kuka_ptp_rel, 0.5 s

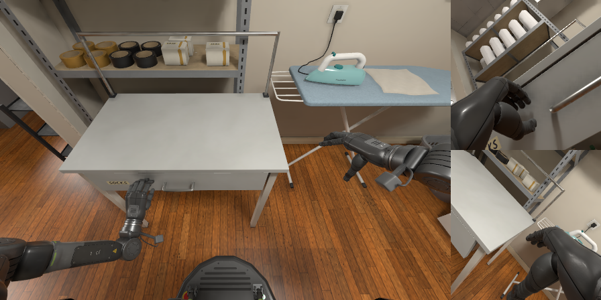R joints 34 99 -49 131 55 -23 36, 394 -325 964, 25 10 -96, 89 36 27, 96, tips 15 -12 123, 22 106 124, 4 107 126, -13 107 122, -28 104 102. L joints 32 51 -102 82 -82 -85 150, 425 298 738, 91 -5 -42, -42 3 -91, 29, tips 15 -25 124, 21 -69 126, 4 -69 126, -13 -69 122, -28 -72 109. Torso joints 300. Base. Head 0 49. Camera 85 -1 1386, 63 0 -77, 0 -100 0

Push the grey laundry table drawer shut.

L: PTP_REL {A1 -2.53, A2 1.81, A3 -0.47, A4 3.33, A5 -1.38, A6 -2.64, A7 -1.54}
L: GRIP(29.0)
SET_base({forward -0.3, left 0.0, turn_left 0.03})
